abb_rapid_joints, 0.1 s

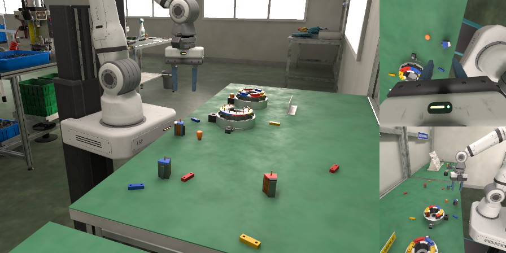R joints -5 -16 141 1 55 71, 307 25 154, 0 1 -100, -92 -40 0, 47. Torso joints 444. Base. Camera 848 -796 389, -50 79 -35, 84 54 1
MoveAbsJ [-5.5,-16.2,141.3,0.6,54.9,71.4], vmax, fine, tool0;
g_MoveTo 47.4;
Set_torso [444.0];
Set_base [0.0,0.0,0.0];

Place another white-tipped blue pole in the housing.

MoveAbsJ [-1.7,-17.2,142.2,-0.1,54.9,62.4], vmax, fine, tool0;
Set_base [0.1,0.0,0.0];
